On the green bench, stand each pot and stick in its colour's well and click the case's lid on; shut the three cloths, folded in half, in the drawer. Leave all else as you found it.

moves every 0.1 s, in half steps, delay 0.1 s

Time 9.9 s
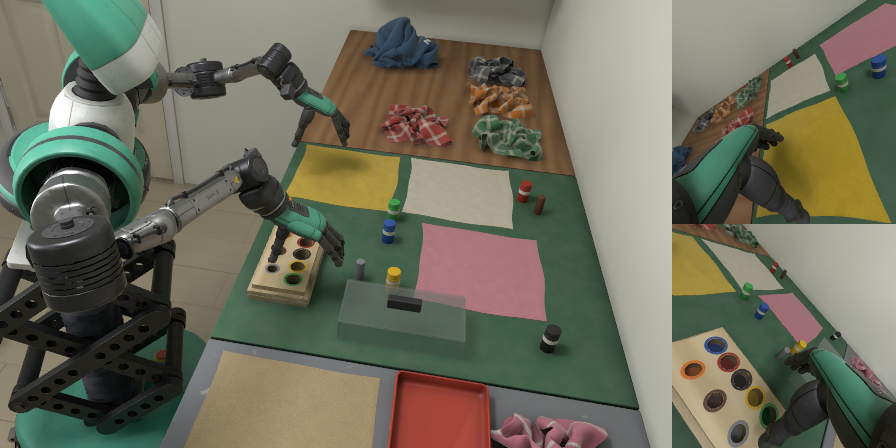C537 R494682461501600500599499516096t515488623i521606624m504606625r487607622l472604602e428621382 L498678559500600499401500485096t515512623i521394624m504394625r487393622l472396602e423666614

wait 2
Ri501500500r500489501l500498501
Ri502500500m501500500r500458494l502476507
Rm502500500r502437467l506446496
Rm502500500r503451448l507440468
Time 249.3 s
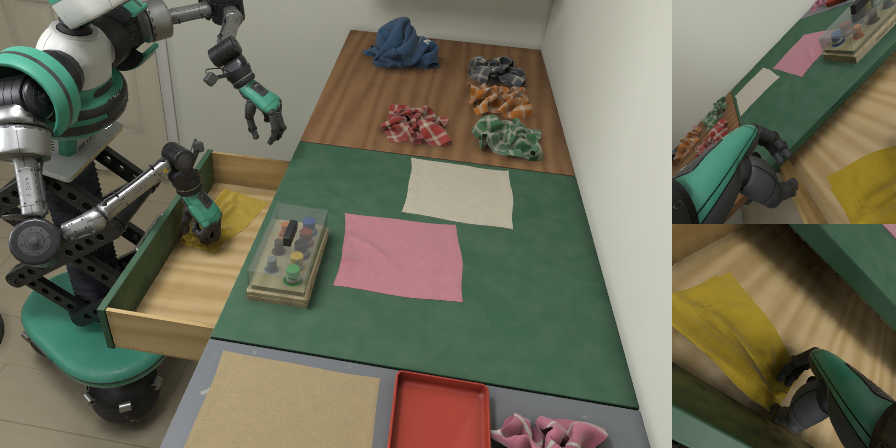C537 R426727532459591508589542484031t515524624i524570626m506570625r490540566l478539560e359696480 L463686578500600500407500538029t515475624i524431625m507432625r490460566l478460559e430635674

hold
R500498500
R502494500
R502488500
R502484500500500498500
R502482500499500496500
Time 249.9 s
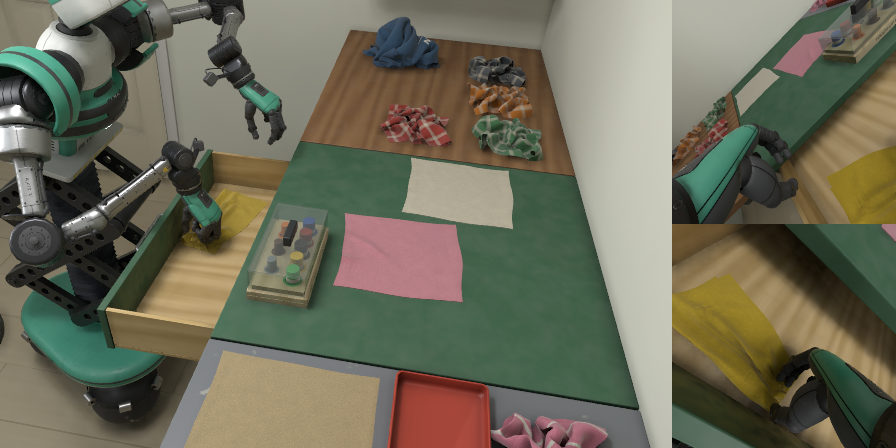C537 R426726532459591508589542484031t515524624i524570626m506570625r490540566l478539560e360696480 L463686578500600500407500538029t515475624i524431625m507432625r490460566l478460559e430635674

R502478500499500496500
R504476499499500496500
R504478499499500496500
R506478499499500496500
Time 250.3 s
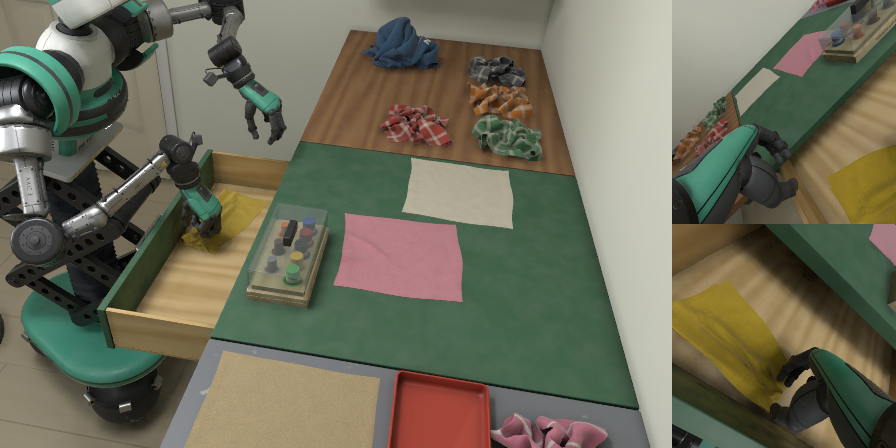C537 R427722531462592507591539484031t515524624i524570626m506570625r490540566l478539560e361696480 L463686578500600500407500538029t515475624i524431625m507432625r490460566l478460559e430635674

R507478496498498492500
R511476493498496484500
R514478491497496478500
R516478490497494476500
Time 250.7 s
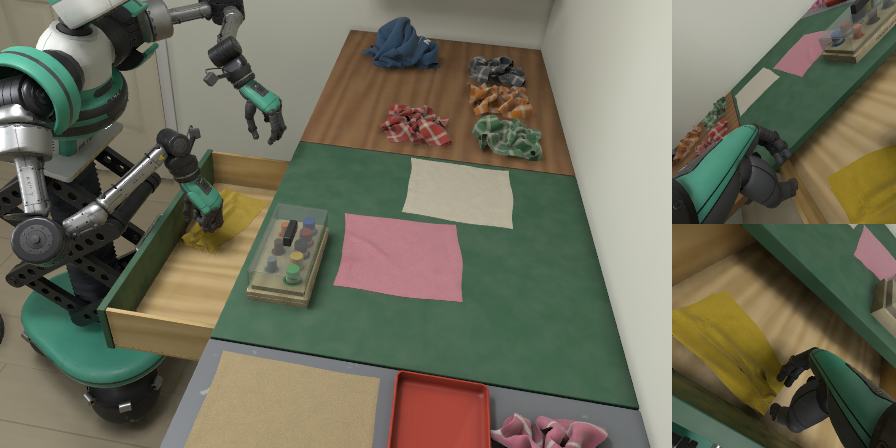C537 R429717531468594506593533484031t515524624i524570626m506570625r490540566l478539560e361694479 L463686578500600500407500538029t515475624i524431625m507432625r490460566l478460559e430635674

R516480488497494476500
R516480488496494474500
R516482488496496474500
R516484490497496478500e479482480
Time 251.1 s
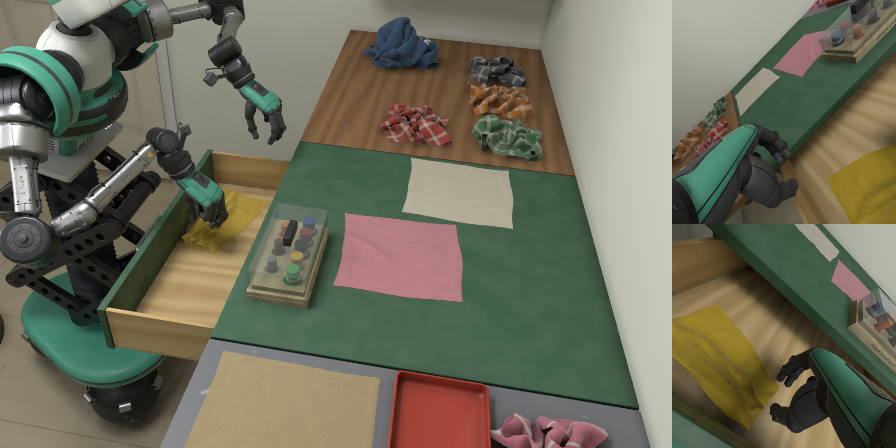C537 R433713528485599502598516488031t515524624i524570626m506570625r490540566l479539560e358692475 L463686578500600500407500538029t515475624i524431625m507432625r490460566l478460559e430635674

R514486491498496482500e482484484
R509490494499496486500e485488489
R505494497500498490500
hold
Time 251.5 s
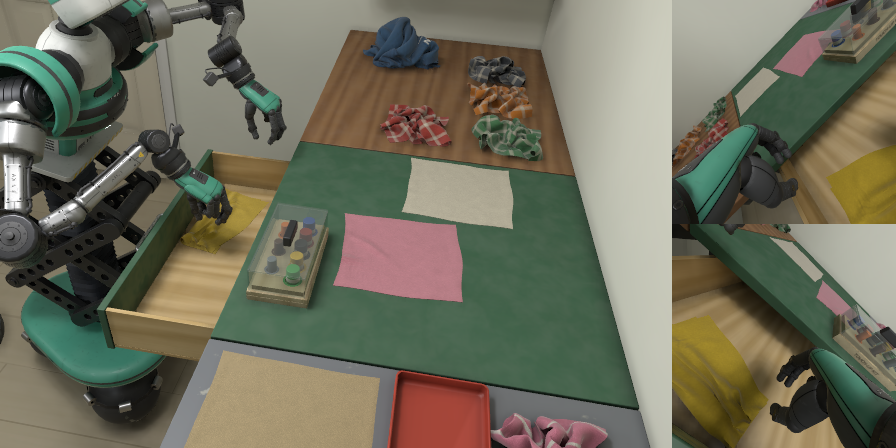C537 R436711526498600500600502490031t515524624i524570626m506570625r490540566l478539560e354689472 L463686578500600500407500538029t515475624i524431625m507432625r490460566l478460559e430635674

hold
hold
R504494499 L504500501
R508486500500498500500 L513498501
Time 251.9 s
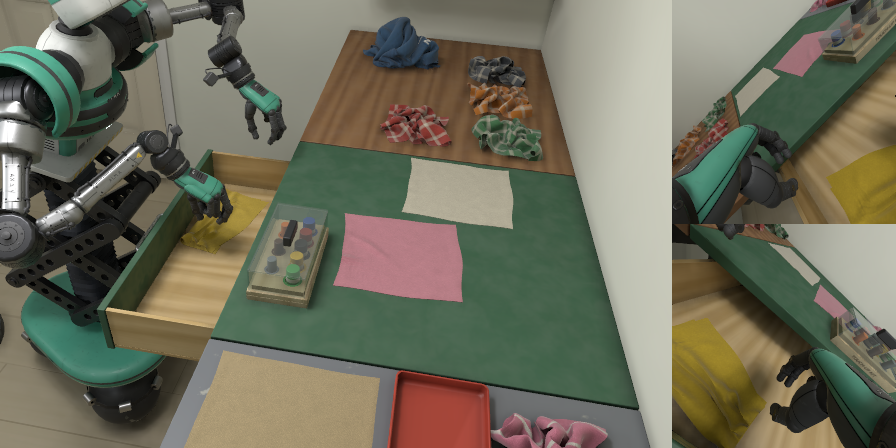C537 R437710526500600500600500491031t515524624i524570626m506570625r490540566l478539560e353689472 L463686578500600500407500538029t515475624i524431625m507432625r490460566l478460559e430635674

R519472502500496500500 L523496503
R528462504500494500500 L531496503
R534452507500492500500 L542496503
R539446508500492500500 L548498502
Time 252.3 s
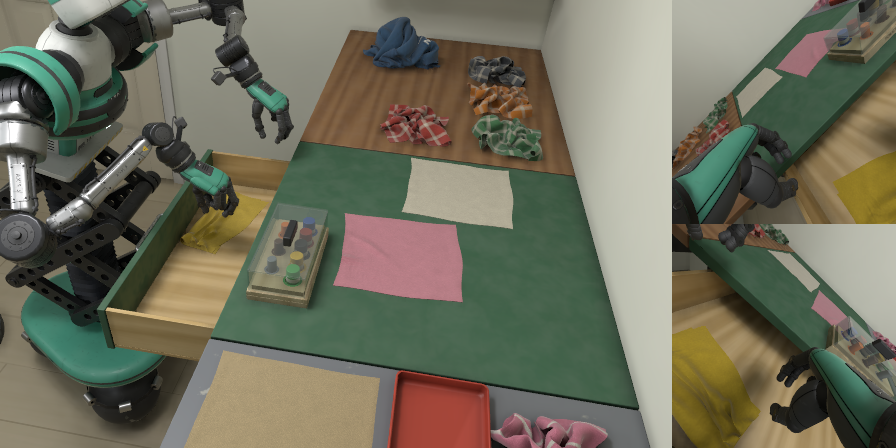C537 R441704526500600500600500494031t515524624i524570626m506570625r490540566l478539560e358689473 L468686579500600500408500538029t515475624i524431625m507432625r490460566l478460559e430636673

R544444504500492500500 L551498501
R548448505500492500500 L555500500e507498486
R554454504500492500500 L557502497e509498484
R561460505500492500500 L556502495e510500481
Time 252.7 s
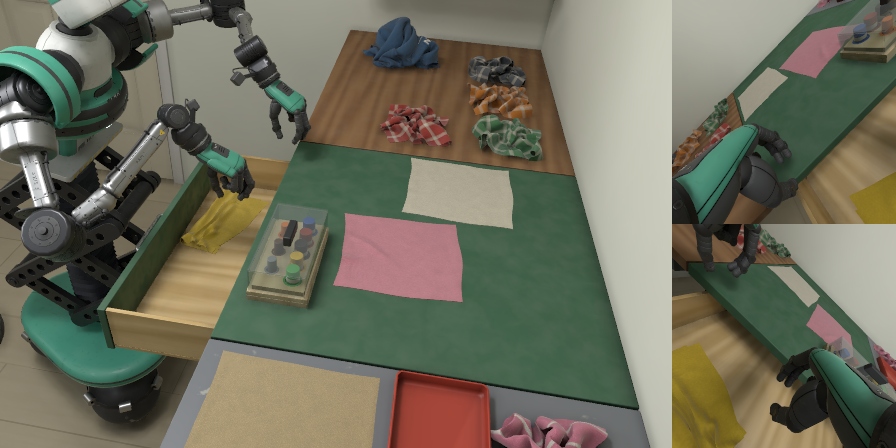C537 R452692528500600500600500501031t515524624i524570626m506570625r490540566l478539560e374687477 L481686579500600500407500538029t515475624i524431625m507432625r490460566l478460559e431636670

R568470503 L554506496
R574478502500498498500 L557504497500500498500
R578488501 L556504495
R578498501 L554502496
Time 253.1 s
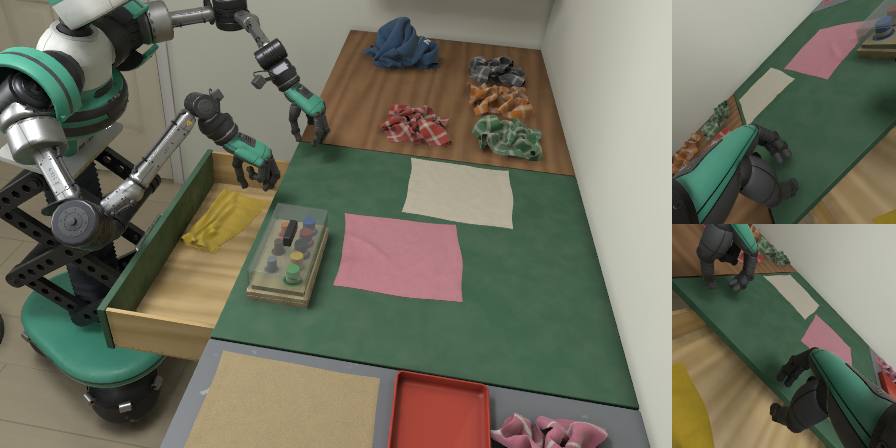C537 R465687528500600500600500503031t515524624i524570626m506570625r490540566l478539560e384685481 L491687578500600500408500538029t515475624i524431625m507432625r490460566l478460559e433637667

R580502500 L554504496
R580504498 L557504497
R580504498 L557504497e509498469
R580504498501502496500 L554502496
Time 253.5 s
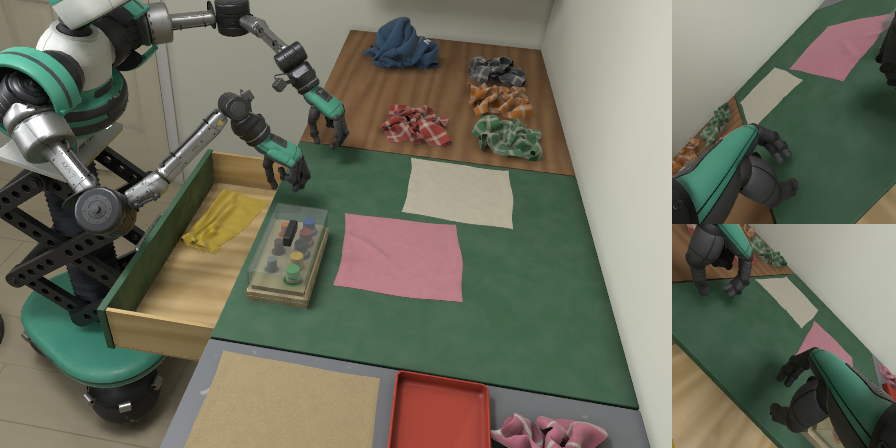C537 R482688528499600500600501503031t515524624i524570626m506570625r490540566l478539560e394681488 L503688577500600500408500538029t515475624i524431625m507432625r490460566l478460559e436638661

R582502498 L554502496
R580506498 L554506496500500498500
R582504498 L557504497
R582504498 L557504497
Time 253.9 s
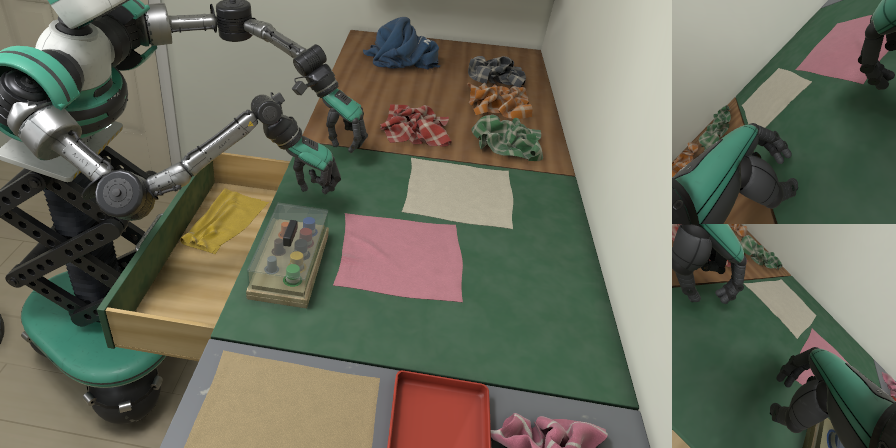C537 R499688528500600500600500503031t515524624i524570626m506570625r490540566l478539560e402676495 L515689576501600500408501538029t515475624i524431625m507432625r490460566l478460559e438639653

R580504498 L556502495
R580504498 L554504496
R573502498499502496500 L550502495
R563502498 L542502497498500498500
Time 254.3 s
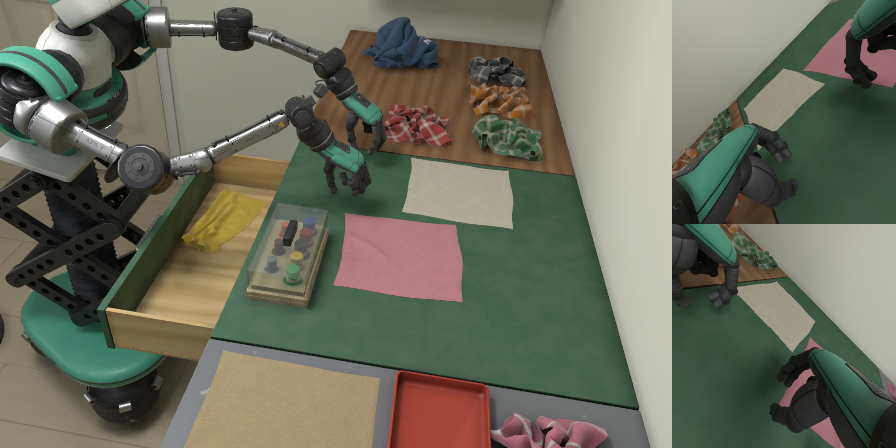C537 R517689528500600500600500503031t515524624i524570626m506570625r490540566l478539560e413664508 L528690575501600500408501538029t515475624i524431625m507432625r490460566l478460559e440642639

R545502500 L530502497
R527502500 L518502500500500498500
R512502499
hold
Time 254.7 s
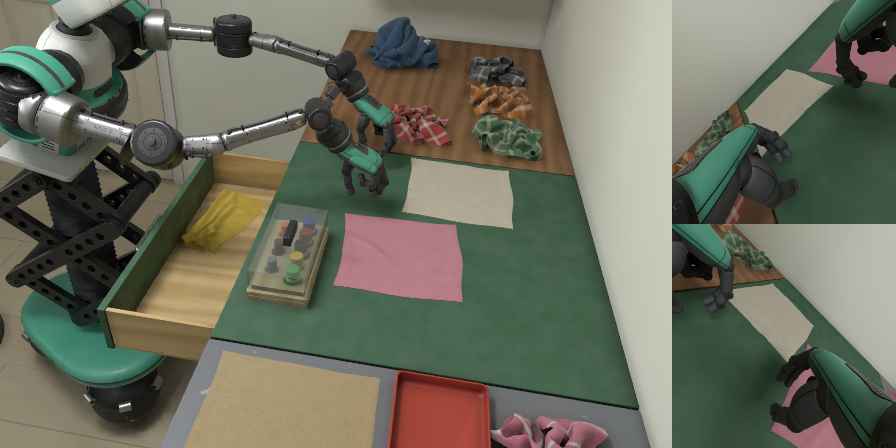C537 R524689528501600500600499502031t515524624i524570626m506570625r490540566l479539560e417657514 L532690575501600499408501538029t515475624i524431625m507432625r490460566l478460559e440643634

L500498500
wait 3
R500498498
L500496500
hold
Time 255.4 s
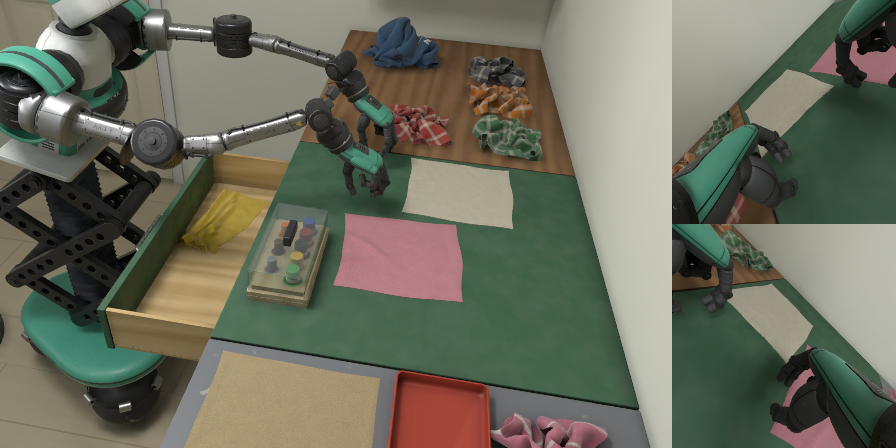C537 R524689528502600500600498502031t515524624i524570626m506570625r490540566l478539560e417657514 L533690575502600499408502538029t515475624i524431625m507432625r490460566l478460559e440643633

hold
hold
B501500500
B506501500
B512503500
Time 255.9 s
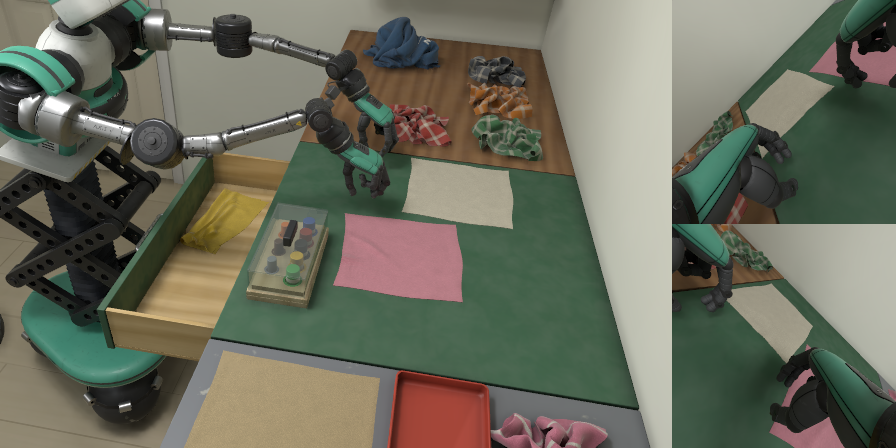C537 R524689528502600500600498502031t515524624i524570626m506570625r490540566l478539560e418657514 L533690575502600499408502538029t515475624i524431625m507432625r490460566l478460559e440643633

B519504500
B524505501
B528506501
B530507501
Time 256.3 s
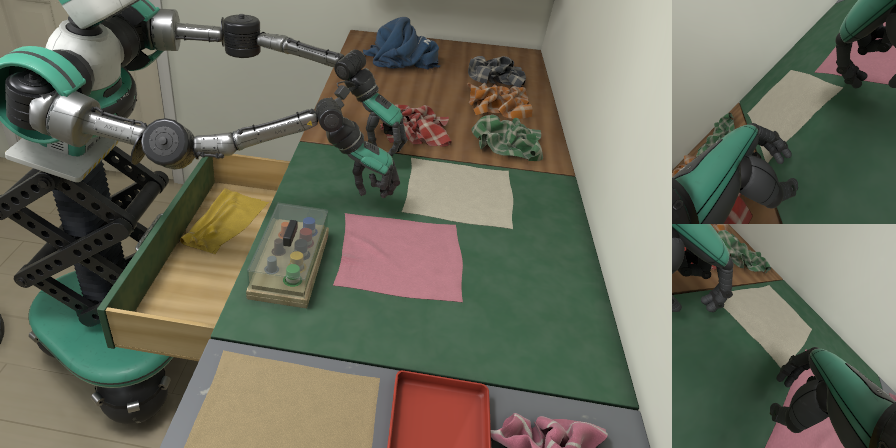C537 R531689528502600500600498502031t515524624i524570626m506570625r490540566l478539560e424657514 L540690575502600499408502538029t515475624i524431625m507432625r490460566l478460559e447643633

B531507500
B531506500
B529506500
B525505501
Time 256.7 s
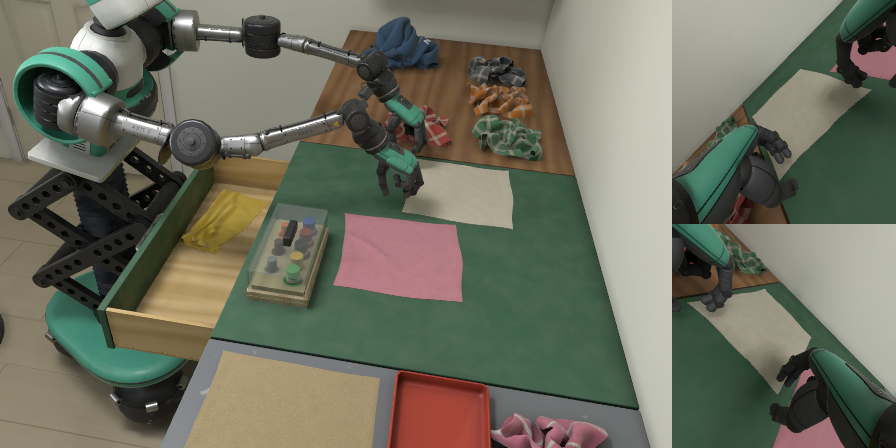C537 R544689529502600500600498502031t515524624i524570626m506570625r490540566l478539560e437657515 L553690576502600499408502538029t515475624i524431625m507432625r490460566l478460559e460643634

B521505501
B515503501
R496496501 B509502500
hold
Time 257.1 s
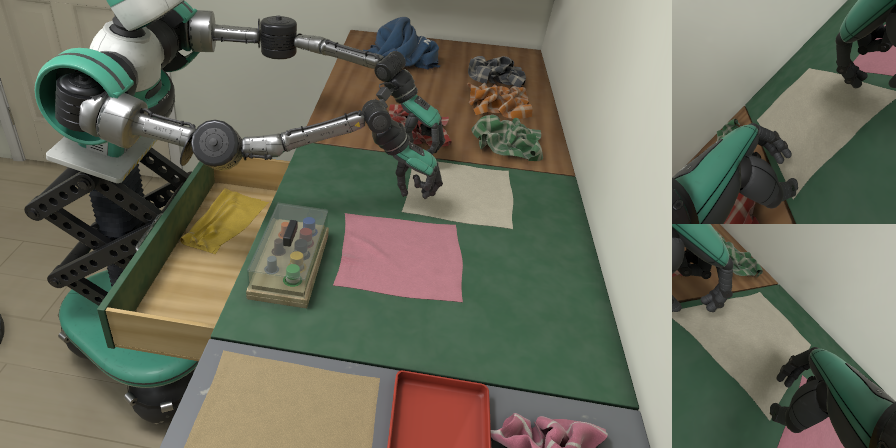C537 R555690530501600500600499503031t515524624i524570626m506570625r490540566l478539560e447657516 L563690577501600499407502538029t515475624i524431625m507432625r490460566l478460559e470643634

hold
hold
hold
hold
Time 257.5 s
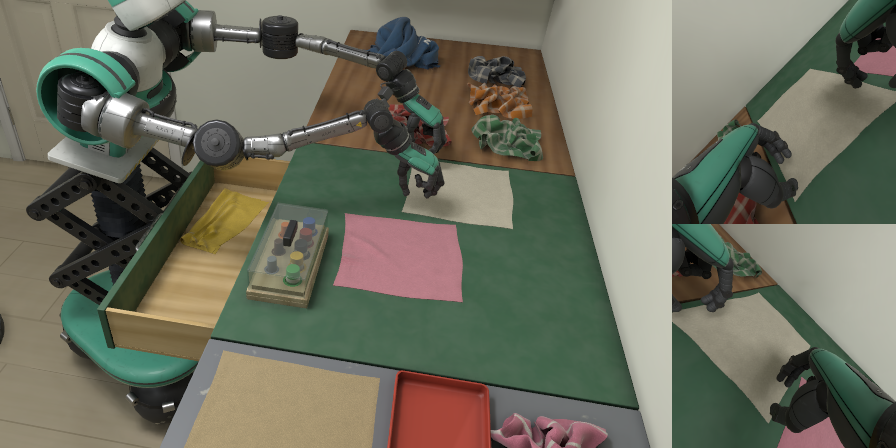C537 R554689529502600500600498503031t515524624i524570626m506570625r490540566l478539560e447657515 L563690576502600499408502538029t515475624i524431625m507432625r490460566l478460559e470642634

R502502500 L502502500
R500502500 L500502500
R500506502 L500506500
R502512500 L502512502
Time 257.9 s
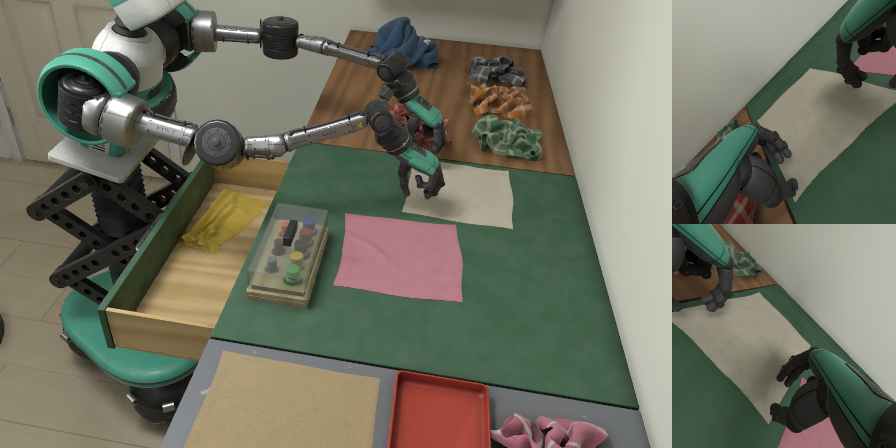C537 R555690530502600500600498503031t515524624i524570626m506570625r490540566l478539560e448657516 L563690576502600499408502538029t515475624i524431625m507432625r490460566l478460559e470643634

R504518499 L504516501
R504520501 L506518499
R504520501 L506520499
R502518502 L504520501
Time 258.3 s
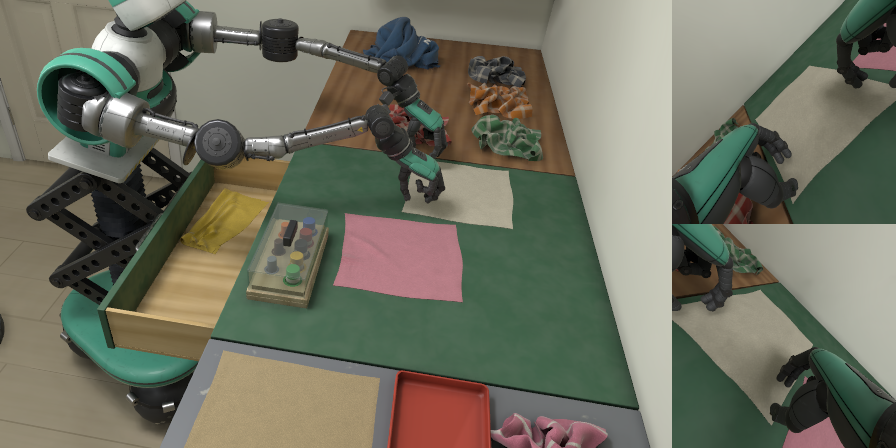C537 R556694530501600500600499503031t515524624i524570626m506570625r490540566l478539560e448657517 L564694576502600499408502538029t515475624i524431625m507432625r490460566l478460559e470645632

R502514500 L502514502
R502512500 L502510502
R500508500 L502510500
R500506500 L500510500
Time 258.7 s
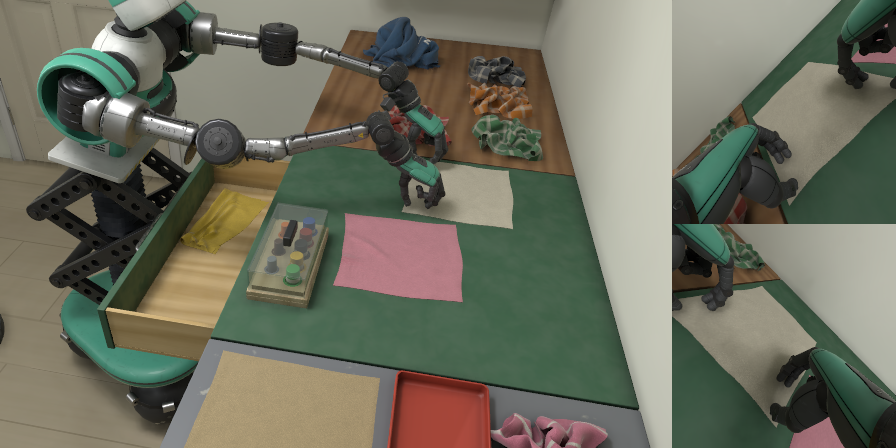C537 R556697530501600500600499503031t515524624i524570626m506570625r490540566l478539560e448657518 L565697576502600499408502538029t515475624i524431625m507432625r490460566l478460559e469646630

R500508498 L498506500
R500504500 L500504500
R498504500 L500504500
L500504500
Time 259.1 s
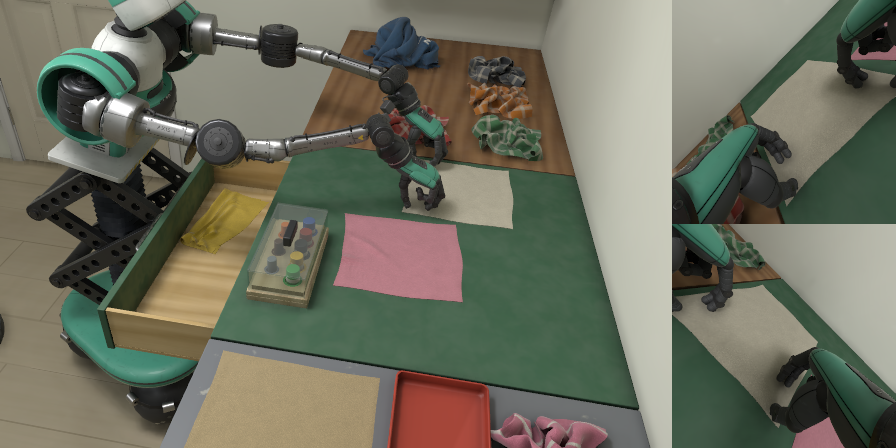C537 R556698530502600500600498503030t514524624i524570626m506570625r490540566l478539560e448658518 L565698576502600499408502538029t515475624i524431625m507432625r490460566l478460559e469647630

R500504500t501499500
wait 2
R498504500 L498504500i500501501
R496504501 L494504501
R490504502t502498501 L488504503
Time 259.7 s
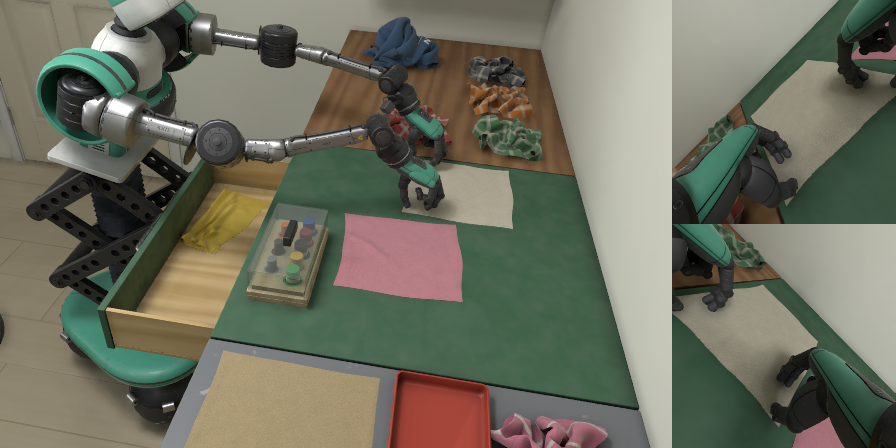C537 R556698530502600500600498503029t514525624i524570626m506570625r490540566l478539560e447659517 L565698576502600499408502538028t514474624i524431625m507432625r490460566l478460559e469647631

R482504504t502497501 L484502503
R477504505 L479502505t501502501
R475504506t502494501 L475504506t501503501i499502499
R473504506 L473504506
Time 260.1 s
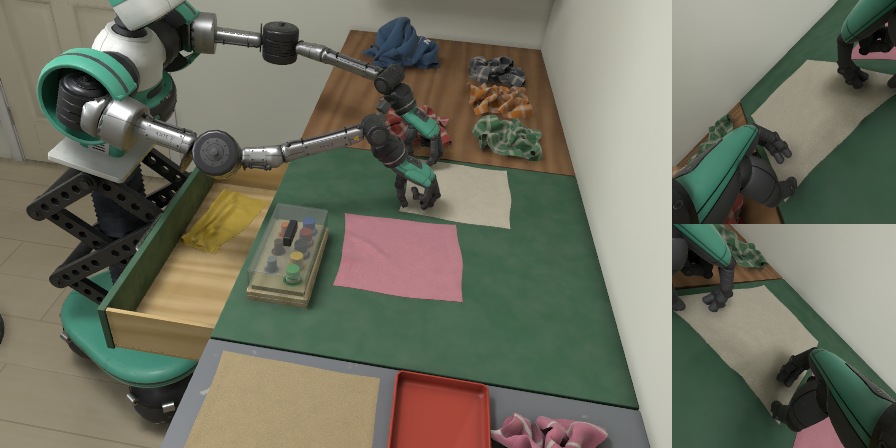C537 R553698530502600500600498503027t515527624i524570626m506570625r490540566l478539560e445664513 L562698577502600499408502538026t515472624i524430626m507432625r490460566l478460559e470647639

R472504504t501493501 L473504506t501505501i500502499
R472504504t501492502 L473502506i501500500
R474504504t501492502 L472502504t501507501i500499500e500492529
R473504506t501492502 L472504504t500508501
